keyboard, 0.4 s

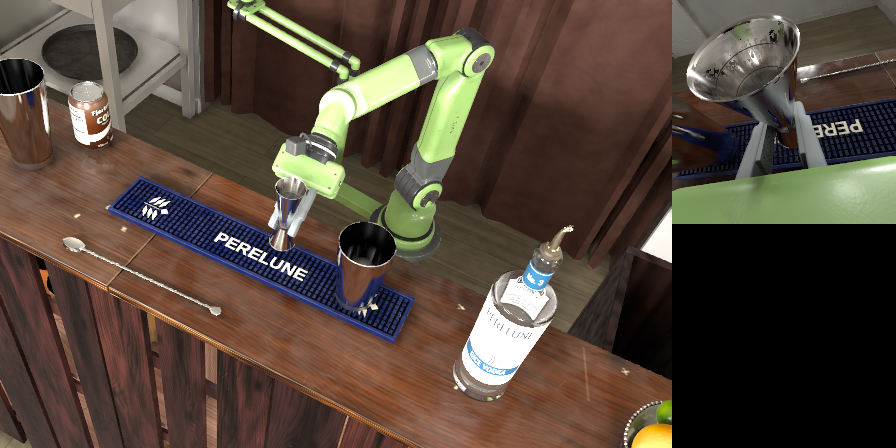R 19 850 741, -34 56 -76, -92 -4 38, 24. Camera 952, 10 74 67, 99 -13 0

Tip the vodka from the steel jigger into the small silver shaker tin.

> d46 r46 s20 i3 q10 j4 x14
